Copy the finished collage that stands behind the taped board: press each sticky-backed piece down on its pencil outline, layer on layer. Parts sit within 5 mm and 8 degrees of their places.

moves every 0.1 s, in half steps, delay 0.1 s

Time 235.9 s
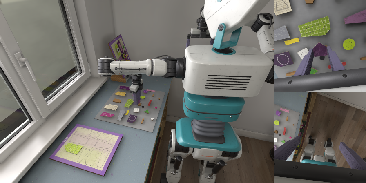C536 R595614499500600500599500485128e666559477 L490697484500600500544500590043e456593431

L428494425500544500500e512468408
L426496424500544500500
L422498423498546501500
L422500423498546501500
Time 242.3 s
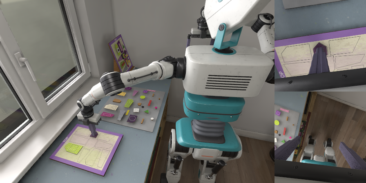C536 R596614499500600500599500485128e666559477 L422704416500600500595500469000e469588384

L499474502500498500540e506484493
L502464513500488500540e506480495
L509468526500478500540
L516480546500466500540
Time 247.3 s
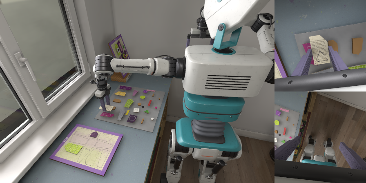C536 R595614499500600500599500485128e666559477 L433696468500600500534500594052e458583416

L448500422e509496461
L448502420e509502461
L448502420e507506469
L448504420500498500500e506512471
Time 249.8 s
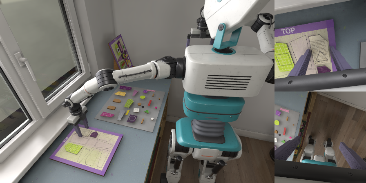C536 R595614499500600500599500485128e666559477 L403705423500600500533500594062e460594402

hold
hold
hold
L500490500e503500490
L500482500e505492489
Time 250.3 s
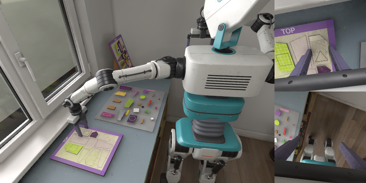C536 R595614499500600500599500485128e666559477 L403705423500600500533500594057e460594402

L501488498
L499496498
hold
hold
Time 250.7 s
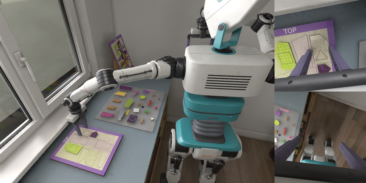C536 R595614499500600500599500485128e666559477 L403702422500600500533500595057e461593400

hold
L500498500500500500460
L500500500500500500460
L500500500500500500460
L500500500500500500460
L500500500500500500468
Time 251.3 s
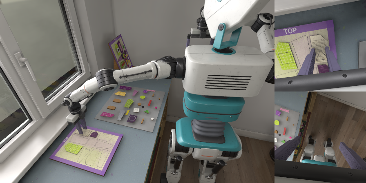C536 R595614499500600500599500485128e666559477 L403702422500600500533500595021e461593400

hold
hold
hold
L500502500
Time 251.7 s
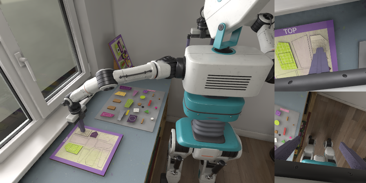C536 R595614499500600500599500485128e666559477 L403702422500600500533500595000e461593400

L500508500
L500514500
L500518500
L500514500
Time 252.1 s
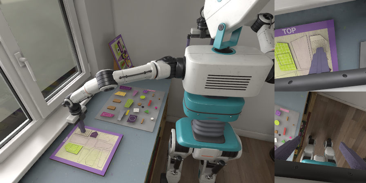C536 R595614499500600500599500485128e666559477 L403704422500600500533500594000e461594401

hold
hold
hold
hold
L500494500
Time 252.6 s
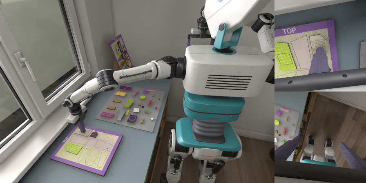C536 R596614499500600500599500485128e666559477 L403704422500600500533500595000e461594401

L501474502500500500540
L508464515500506500540
L520468533500512500540
L530480561500520500540
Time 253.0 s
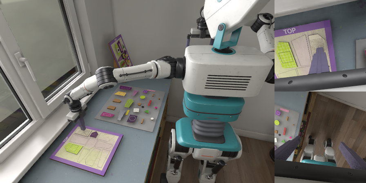C536 R595614499500600500599500485128e666559477 L404699425500600500536500593000e461590400

L539490580500526500540
L546494591500528500540e493486523
L548494593500528500540e493494525
L547496595501528498540e490498533
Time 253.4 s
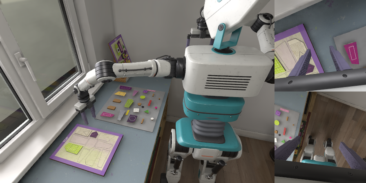C536 R595614499500600500599500485128e666559477 L413696443500600500553500585071e461584403

L550498594501528498540e489500538
L550498594500530500527e491502537
L548498593500530500500e490510541
L548498593501528498500e492512543
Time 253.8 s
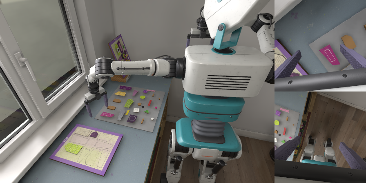C536 R595614499500600500599500485128e666559477 L424695464500600499571501570128e458584412

L547498595502528499500e491520545
L549500596502530501500
L547500595500530500500
L548504591500528500500
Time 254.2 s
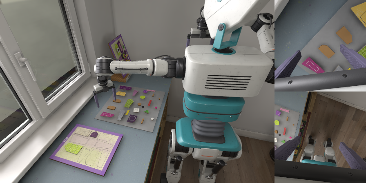C536 R595614499500600500599500485128e666559477 L435695485500600500585500552128e456588422

L548504593500528500500
L548502593500530500500
L547502595502530501500
L547504595502528501500
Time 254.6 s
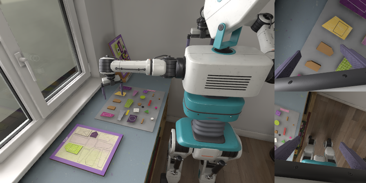C536 R595614499500600500599500485128e666559477 L446696506500600499595500532128e457594437

L548506593500528500500
L548506593500530500500
L548506593502528501500
L545506588502526501500
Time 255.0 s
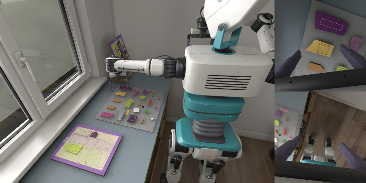C536 R595614499500600500599500485128e666559477 L457697527500600499600500509128e461602455

L541506581500526500500e543518573
L532504563500520500500e538510561
L523502544502514501500
L511502520
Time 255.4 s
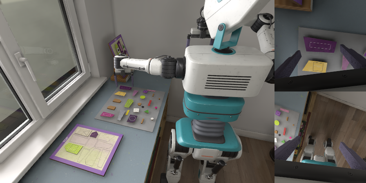C536 R595614499500600500599500485128e666559477 L465698543500600499600500492128e470606471

L502500507
hold
hold
L498512499
L498524499
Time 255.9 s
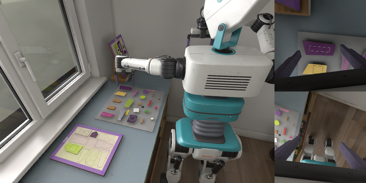C536 R595614499500600500599500485128e666559477 L466698544500600500600500491128e472607473

L500528500
L500524500
L500516500
hold
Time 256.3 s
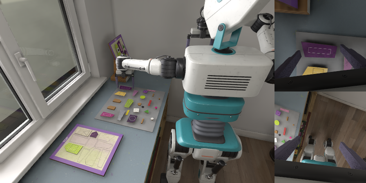C536 R595614499500600500599500485128e666559477 L466704544500600500600500491128e473610474

L500502500
L500500500500500500480
hold
hold
hold
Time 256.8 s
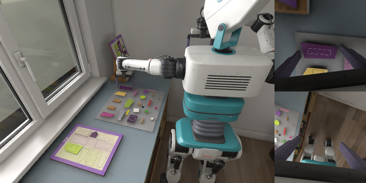C536 R595614499500600500599500485128e666559477 L466704544500600500600500491128e474610475

hold
hold
L500500500500500500496
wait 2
L500484500
L499468498
L492466483
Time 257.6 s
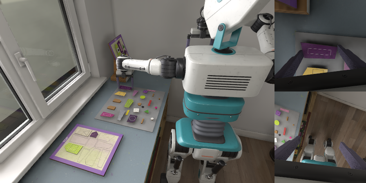C536 R595614499500600500599500485128e666559477 L466703544500600500600500491112e473609474

L483474464
L470484439
L460490417
L455494406
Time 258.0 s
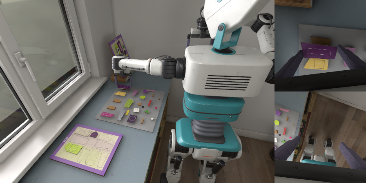C536 R595614499500600500599500485128e666559477 L462697537500600500600500491112e466605465

L455496404
L455498404
L455498404
L455498404
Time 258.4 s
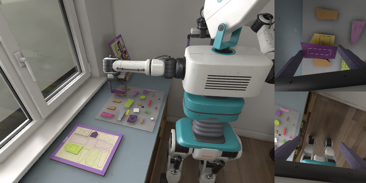C536 R595614499500600500599500485128e666559477 L452696515500600501600500491112e458599446

L453498403
L453500403
L453500403498498499500e500470435
L453500403e503478432
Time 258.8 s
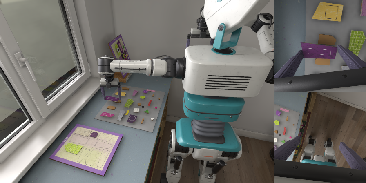C536 R595614499500600500599500485128e666559477 L441696494500600501600500491112e456591430

L455502404e506480437
L455502404
L453502403
L453502405
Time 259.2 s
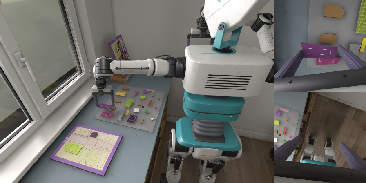C536 R595614499500600500599500485128e666559477 L431696472500600500600500491112e457586416

L453504405
L453504405e513500454
L455504406e513508454
L455506404
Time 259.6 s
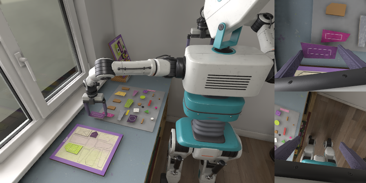C536 R595614499500600500599500485128e666559477 L420697450500600500600500491112e460584406

L453506403499498502500
L453506403
L455506404
L458506409e508536471
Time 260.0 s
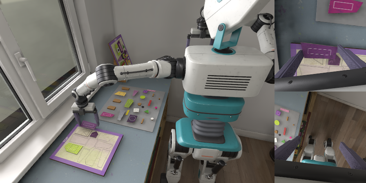C536 R595614499500600500599500485128e666559477 L410698429500600500600500492112e462586398

L460506417e506536481
L469506435
L477502456
L488500478
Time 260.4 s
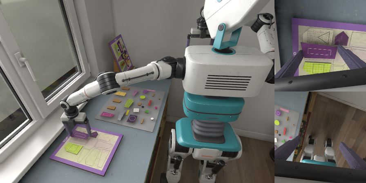C536 R595614499500600500599500485128e666559477 L402700411500600500600500492112e464594393

hold
hold
hold
L501512502
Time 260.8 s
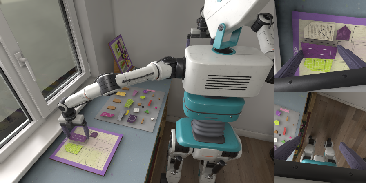C536 R595614499500600500599500485128e666559477 L400700408500600500600500492112e464595393

L501524504
L499522504
L500514500
L501508498
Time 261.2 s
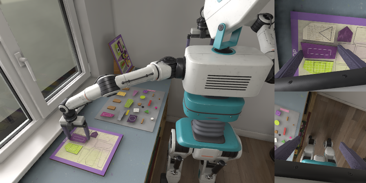C536 R595614499500600500599500485128e666559477 L400703408500600500600500492112e463597394

L500504500500500500510
L499502502501500498506
hold
L502500501500500500500
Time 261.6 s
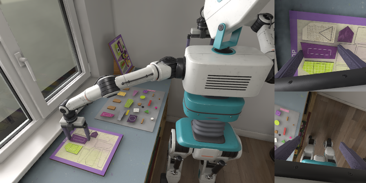C536 R595614499500600500599500485128e666559477 L400705408500600500600500492112e463599395

hold
hold
hold
hold
L500492500
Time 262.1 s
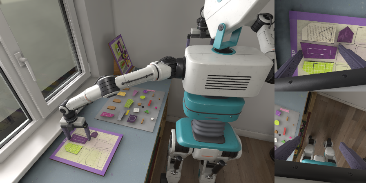C536 R595614499500600500599500485128e666559477 L400705408500600500600500492118e463598395

L498484499
L494488498
L490494497
hold
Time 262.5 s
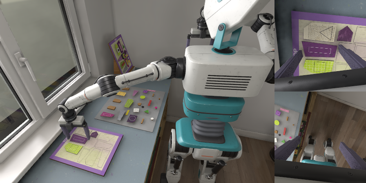C536 R595614499500600500599500485128e666559477 L400702408500600500600500493118e463597395

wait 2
L500500500500500500460
L498500499500500500460
L498500499500500500460
hold
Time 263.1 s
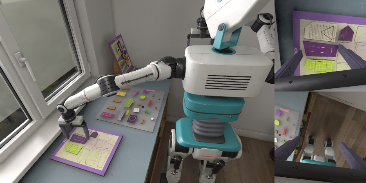C536 R595614499500600500599500485128e666559477 L399702408500600500600500492118e463598395

L501500502500500500460
L501500502500500500460
L500500500500500500460
L499500498500500500460
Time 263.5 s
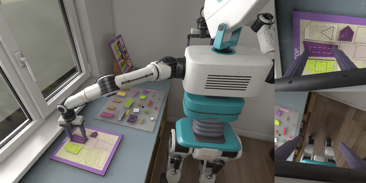C536 R595614499500600500599500485128e666559477 L399702408500600500600500492078e463598395

L500500500500500500460
L500500500500500500460
L500500500500500500463
hold
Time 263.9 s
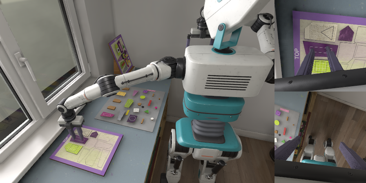C536 R595614499500600500599500485128e666559477 L399702408500600500600500492038e463598395

hold
hold
L500504500
L500510500
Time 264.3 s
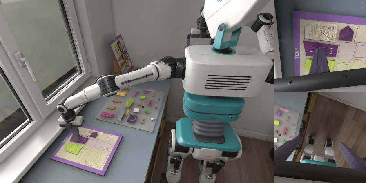C536 R595614499500600500599500485128e666559477 L399702408500600500600500492000e463598395

L500514500
L500516500
L498514499
hold
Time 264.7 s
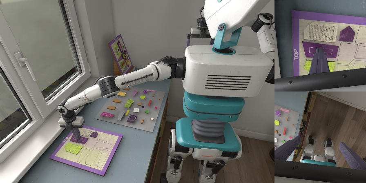C536 R595614499500600500599500485128e666559477 L399704408500600500600500492000e463600396

hold
L500516500
hold
hold
L498494499
